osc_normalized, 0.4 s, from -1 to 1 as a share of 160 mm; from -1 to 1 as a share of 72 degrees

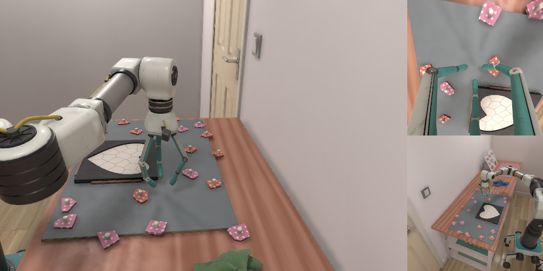R 588 -230 57, 0 0 -100, -85 53 0, 42, tips 0 -27 200, 24 14 200, -23 14 200. Base. Camera 456 -969 535, 29 86 -42, 95 -30 4

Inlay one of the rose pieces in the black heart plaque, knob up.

[0.283, -0.399, 0.042, 0.002, 0.000, -0.272, 0.52, 0.000, 0.000, 0.000, 0.000, 0.000, 0.000, 0.000, 0.000, 0.000, 0.000, 0.000, 0.000]
